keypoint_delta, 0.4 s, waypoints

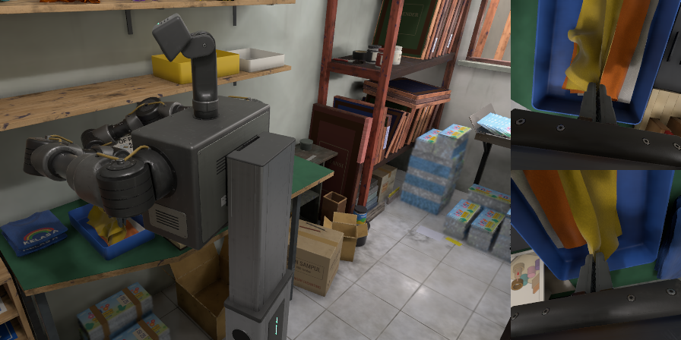R -614 803 1268, -17 97 18, -72 0 -70, 3. L -476 804 1127, -17 97 17, 72 0 70, 3. Base. Camera 895, 1 46 89, 100 -2 0

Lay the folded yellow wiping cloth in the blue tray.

R508516515501502491508502497 L507516513503502492509502499 B500500500
